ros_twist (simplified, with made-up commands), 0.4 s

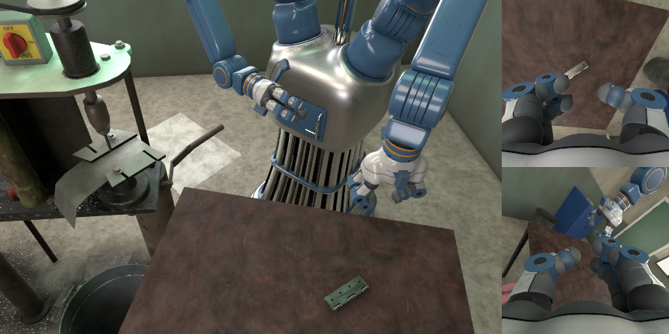R 409 131 258, 9 100 -4, 76 -5 64, 12, tips 0 -18 114, 15 17 116, -15 17 116. L 496 390 237, 0 0 -100, -65 76 0, 32, tips 0 27 106, 15 -28 108, -15 -28 108. Camera 1000 496 771, -54 -46 -71, -64 77 0

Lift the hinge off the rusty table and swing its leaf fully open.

right_twist: {linear: {x: 0.015, y: -0.034, z: -0.042}, angular: {x: 0.69, y: 0.37, z: -0.63}}
right_gripper: {position: 0.004}
right_thumb: {thumb_x: 0.000, thumb_y: 0.012, thumb_z: -0.005}
right_index: {index_x: 0.000, index_y: -0.012, index_z: -0.006}
right_middle: {middle_x: 0.000, middle_y: -0.012, middle_z: -0.006}
left_twist: {linear: {x: 0.090, y: 0.021, z: -0.120}, angular: {x: 0.00, y: 0.01, z: -1.32}}
left_gripper: {position: 0.038}
left_thumb: {thumb_x: 0.000, thumb_y: 0.008, thumb_z: 0.006}
left_index: {index_x: 0.000, index_y: -0.006, index_z: 0.004}
left_middle: {middle_x: 0.000, middle_y: -0.006, middle_z: 0.004}
